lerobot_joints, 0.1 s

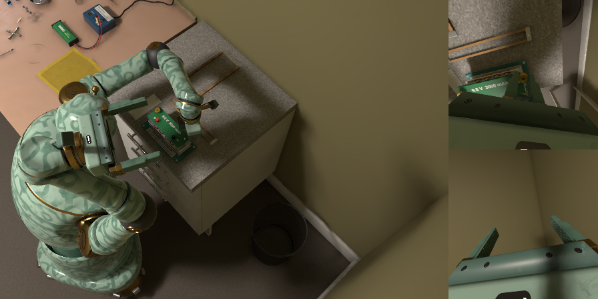R joints 169 11 -17 70 100 -165 -89, 349 -234 745, 99 3 10, 3 -100 -2, 110. L joints 113 25 -72 108 -134 137 33, 495 77 104, 1 0 -100, 0 -100 0, 19. Torso joints 125. Base. Camera 349 -674 1508, 15 42 -89, 96 -26 4
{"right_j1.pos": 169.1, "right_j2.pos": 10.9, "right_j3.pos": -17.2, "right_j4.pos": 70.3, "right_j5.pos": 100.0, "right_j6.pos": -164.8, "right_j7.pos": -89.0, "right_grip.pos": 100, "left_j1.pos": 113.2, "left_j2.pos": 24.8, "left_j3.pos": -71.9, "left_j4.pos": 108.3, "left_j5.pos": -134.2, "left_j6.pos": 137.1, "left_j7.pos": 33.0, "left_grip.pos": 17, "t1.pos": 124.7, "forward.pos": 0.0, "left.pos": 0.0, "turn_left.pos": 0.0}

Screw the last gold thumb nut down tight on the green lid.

{"right_j1.pos": 169.2, "right_j2.pos": 10.9, "right_j3.pos": -17.1, "right_j4.pos": 70.2, "right_j5.pos": 99.9, "right_j6.pos": -164.8, "right_j7.pos": -89.1, "right_grip.pos": 100, "left_j1.pos": 113.3, "left_j2.pos": 25.5, "left_j3.pos": -70.6, "left_j4.pos": 111.2, "left_j5.pos": -133.5, "left_j6.pos": 138.6, "left_j7.pos": 54.1, "left_grip.pos": 10, "t1.pos": 124.4, "forward.pos": 0.1, "left.pos": 0.0, "turn_left.pos": 0.0}
